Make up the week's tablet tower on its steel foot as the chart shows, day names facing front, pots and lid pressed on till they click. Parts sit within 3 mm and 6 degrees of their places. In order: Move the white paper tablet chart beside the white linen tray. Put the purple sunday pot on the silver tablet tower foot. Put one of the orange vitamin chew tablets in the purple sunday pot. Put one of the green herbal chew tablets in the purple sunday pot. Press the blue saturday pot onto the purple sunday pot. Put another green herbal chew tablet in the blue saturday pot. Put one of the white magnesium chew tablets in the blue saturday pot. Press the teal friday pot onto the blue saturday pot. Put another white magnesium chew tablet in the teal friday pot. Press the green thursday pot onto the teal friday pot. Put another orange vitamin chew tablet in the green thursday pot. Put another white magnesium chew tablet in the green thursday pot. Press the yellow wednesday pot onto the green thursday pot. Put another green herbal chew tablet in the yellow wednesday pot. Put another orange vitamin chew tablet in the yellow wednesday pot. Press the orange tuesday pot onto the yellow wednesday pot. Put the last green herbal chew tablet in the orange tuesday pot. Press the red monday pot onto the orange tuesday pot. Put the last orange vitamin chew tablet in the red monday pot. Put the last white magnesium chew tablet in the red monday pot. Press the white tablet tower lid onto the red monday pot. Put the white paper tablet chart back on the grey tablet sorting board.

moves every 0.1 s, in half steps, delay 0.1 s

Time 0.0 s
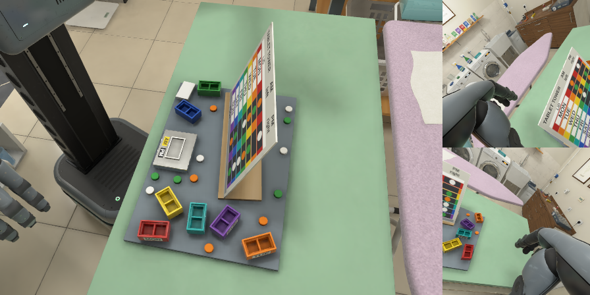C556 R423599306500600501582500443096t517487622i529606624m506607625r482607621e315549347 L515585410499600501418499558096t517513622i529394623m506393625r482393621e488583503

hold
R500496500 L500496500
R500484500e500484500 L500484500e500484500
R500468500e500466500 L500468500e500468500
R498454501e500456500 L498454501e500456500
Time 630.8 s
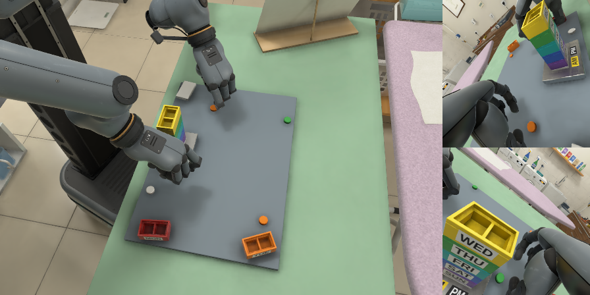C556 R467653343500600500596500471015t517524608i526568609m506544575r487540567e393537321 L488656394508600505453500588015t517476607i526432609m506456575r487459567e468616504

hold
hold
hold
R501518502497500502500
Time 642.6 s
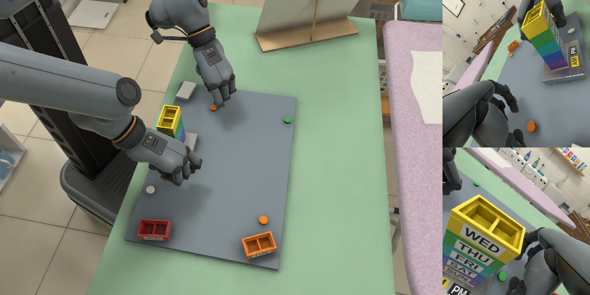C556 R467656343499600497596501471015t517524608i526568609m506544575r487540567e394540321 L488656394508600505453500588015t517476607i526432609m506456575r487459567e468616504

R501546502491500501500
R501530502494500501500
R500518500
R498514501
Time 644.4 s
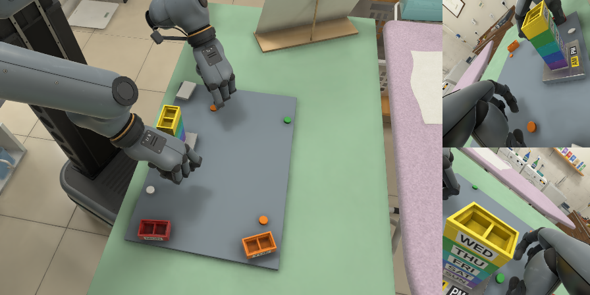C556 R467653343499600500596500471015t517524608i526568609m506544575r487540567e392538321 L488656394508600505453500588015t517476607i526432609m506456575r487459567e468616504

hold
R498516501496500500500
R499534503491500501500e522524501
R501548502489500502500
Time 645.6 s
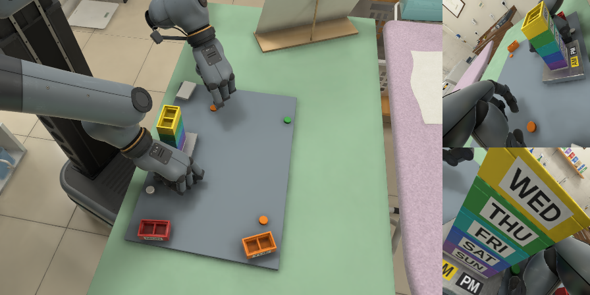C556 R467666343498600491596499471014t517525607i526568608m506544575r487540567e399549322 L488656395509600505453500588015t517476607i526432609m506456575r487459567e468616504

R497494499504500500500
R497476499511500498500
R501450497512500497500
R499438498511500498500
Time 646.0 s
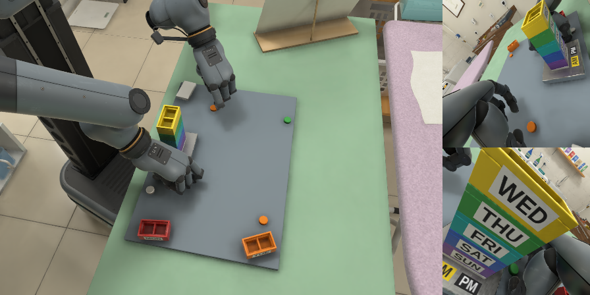C556 R467664343499600495596500471015t517524608i526568609m506544575r487540567e397547321 L489656394508600505453500588015t517476607i526432609m506456575r487459567e468616504

R498446501506500499500
R499462503
R502482499
R502496499
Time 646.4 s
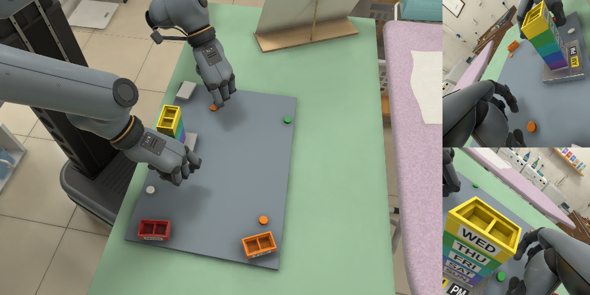C556 R467653343500600499596500471015t517524608i526568609m506544575r487540567e392538321 L488656394508600505453500588015t517476607i526432609m506456575r487459567e468616504

hold
hold
R499516503498500501500
R499534503494500501500e525522504
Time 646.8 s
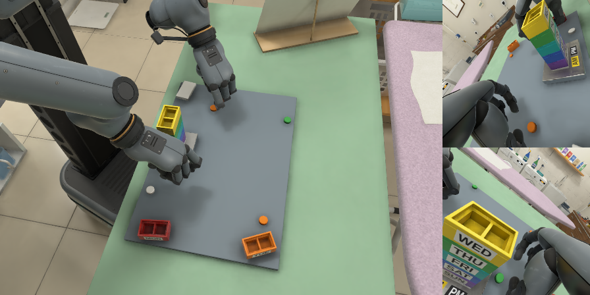C556 R467653342499600499596500471015t517524608i526568609m506544575r487540567e392538321 L488656394508600505453500588015t517476607i526432609m506456575r487459567e468616504

R501548502490500503500e534530506
R501552502490500503500
R501544502492500502500
R500530500
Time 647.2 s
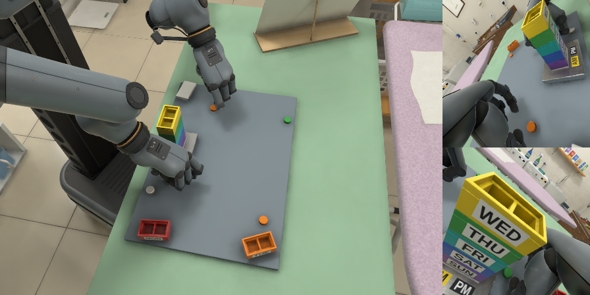C556 R467662343497600494596501471015t517524608i526568609m506544575r487540567e398544322 L488656394508600505453500588015t517476607i526432609m506456575r487459567e468616504

R498520501497500499500
R498514501
hold
hold
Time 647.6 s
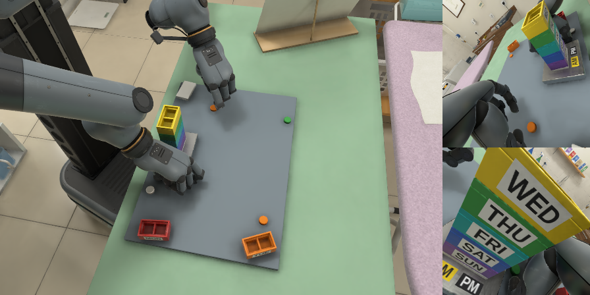C556 R467666343498600491596500471014t517525607i526568609m506544575r487540567e400548322 L488656394508600505453500588015t517476607i526432609m506456575r487459567e468616504

hold
R497494499504500500500
R497476499511500498500
R499450498512500497500
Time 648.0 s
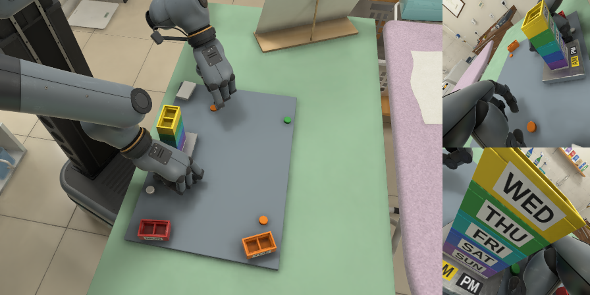C556 R467665343498600494596500471015t517525608i526568609m506544575r487540567e399548322 L488656394508600505453500588015t517476607i526432609m506456575r487459567e468616504

R500436500510500497500
R500446500506500499500
R500464500
R502482499
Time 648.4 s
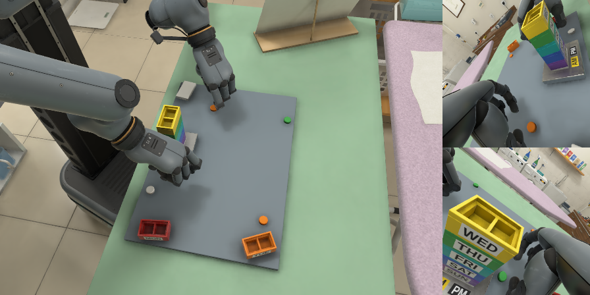C556 R467654343500600500596500471015t517524608i526568609m506544575r487540567e393539321 L488656394508600505453500588015t517476607i526432609m506456575r487459567e468616504

hold
hold
hold
R498516501496500500500
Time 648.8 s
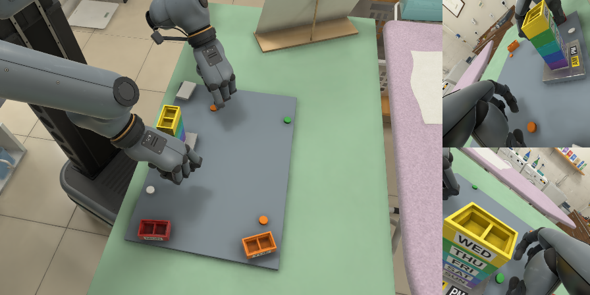C556 R467653343499600500596501471015t517524608i526568609m506544575r487540567e393537322 L488656394508600505453500588015t517476607i526432609m506456575r487459567e468616504

R499534503491500501500
R501548502489500502500
R500552500489500502500
R500544500492500502500
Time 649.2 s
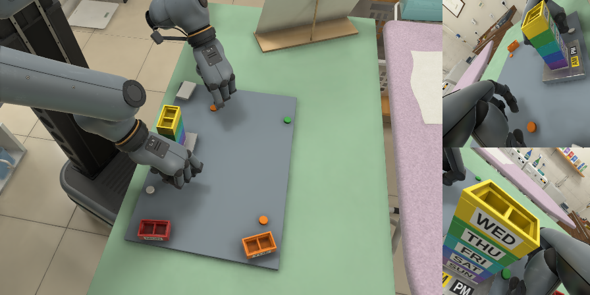C556 R467661343498600494596500471015t517524608i526568609m506544575r487540567e396542321 L488656394508600505453500588015t517476607i526432609m506456575r487459567e468616504

R499530503494500501500
R498520501
R498514501
hold
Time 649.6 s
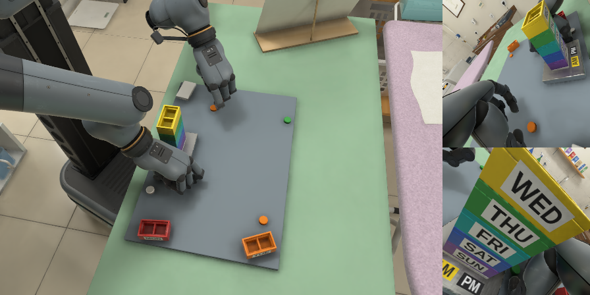C556 R467666343498600490596500471015t517525608i526568609m506544575r487540567e400548322 L488656394508600505453500588015t517476607i526432609m506456575r487459567e468616504

R499508498
R499508498
hold
R497506499
R497492499506500499500e492488498
R498476497512500497500e485474497
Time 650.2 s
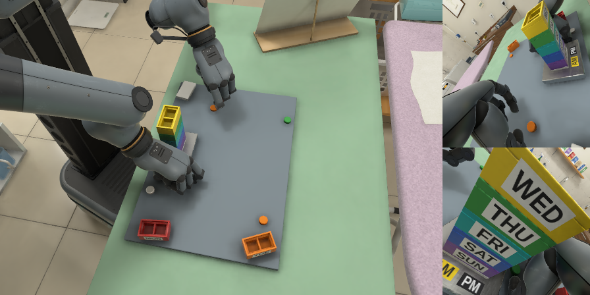C556 R467666343498600490596499471014t517525607i526568608m506544575r487540567e399549322 L488656395508600505453500588015t517476607i526432609m506456575r487459567e468616504

R500452496512500497500e472458496
R499436498511500498500e472450500
R498444501506500499500
R501464502
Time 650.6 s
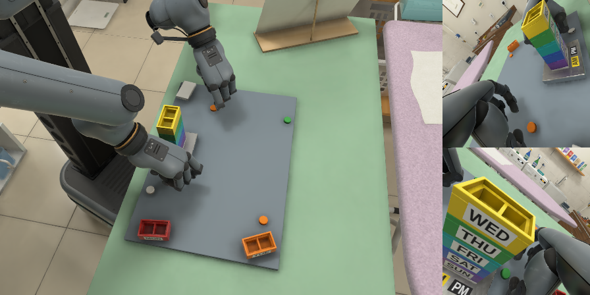C556 R467658342499600499596500471015t517524608i526568609m506544575r487540567e394541321 L488656394508600505453500588015t517476607i526432609m506456575r487459567e468616504

R500484500
hold
hold
hold
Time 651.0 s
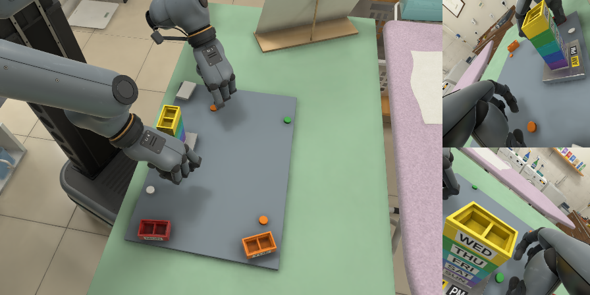C556 R467653343500600500596500471015t517524608i526568609m506544575r487540567e393537322 L488656394508600505453500588015t517476607i526432609m506456575r487459567e468616504

R501516502497500502500
R502534503492500502500
R501550502490500503500
R501554502492500502500
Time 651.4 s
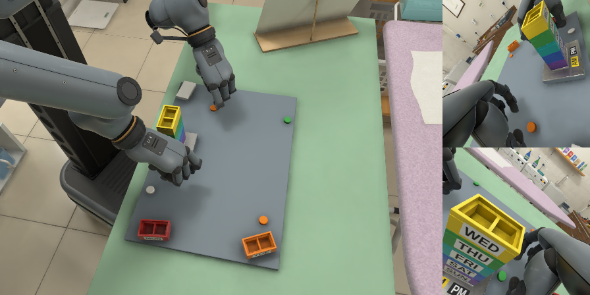C556 R467656343499600497596501471015t517524608i526568609m506544575r487540567e395540322 L488656394508600505453500588015t517476607i526432609m506456575r487459567e468616504

R501544502494500501500
R498528501494500501500
R498518501
R500514500
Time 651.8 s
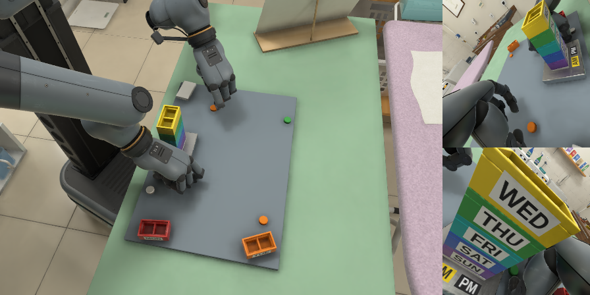C556 R467666343497600492596501471015t517524608i526568609m506544575r487540567e400547322 L488656394508600505453500588015t517476607i526432609m506456575r487459567e468616504

hold
R498508501500500500500
hold
hold
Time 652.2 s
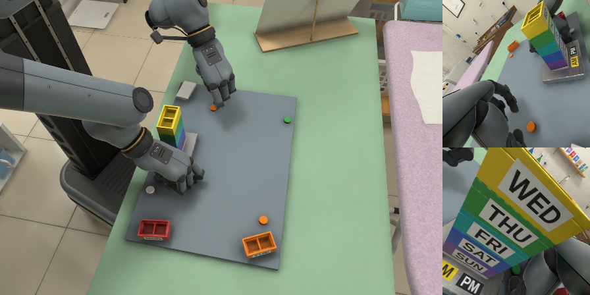C556 R467666343497600491596500471014t517525607i526568608m506544575r487540567e400548322 L488656394508600505453500588015t517476607i526432609m506456575r487459567e468616504

R497492499506500499500
R497476499511500498500
R501452497511500496500
R499438498510500497500
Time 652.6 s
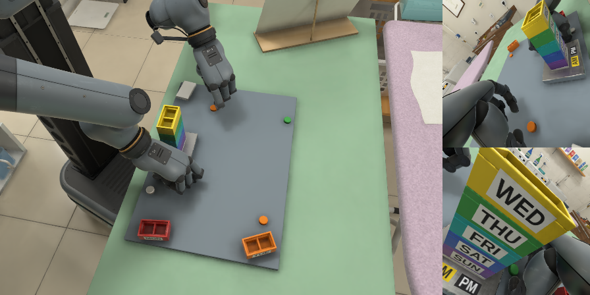C556 R467664343498600495596500471015t517524608i526568609m506544575r487540567e398546321 L488656394508600505453500588015t517476607i526432609m506456575r487459567e468616504

R498446501506500499500
R501462502e492466507
R502482499e499478505
hold
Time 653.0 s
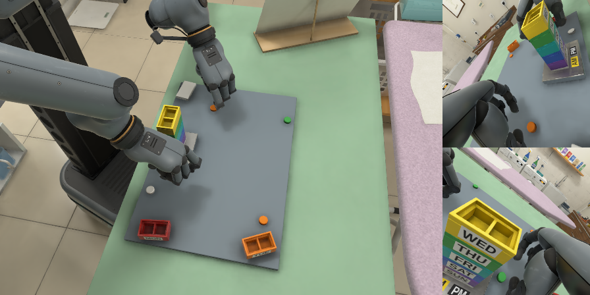C556 R467653343500600500596500471015t517524608i526568609m506544575r487540567e393538321 L488656394508600505453500588015t517476607i526432609m506456575r487459567e468616504

R500500500
hold
R498502501
R500516500496500500500
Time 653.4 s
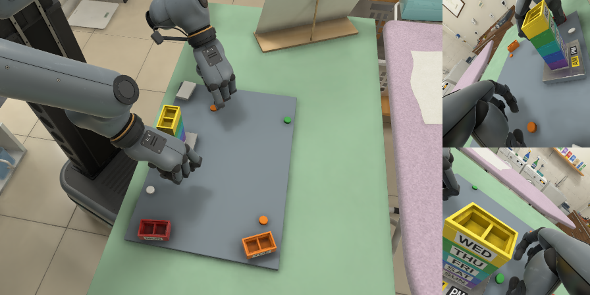C556 R467653343500600500596500471015t517524608i526568609m506544575r487540567e393537322 L488656394508600505453500588015t517476607i526432609m506456575r487459567e468616504

R501534502492500502500
R501548502490500503500
R500554500490500503500
R500544500492500502500
